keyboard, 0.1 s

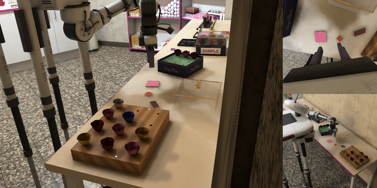R 17 382 1068, 0 100 0, 9 0 -100, 48. Base. Camera 510, -3 44 90, 100 6 0

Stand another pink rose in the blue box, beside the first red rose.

> a11 s21
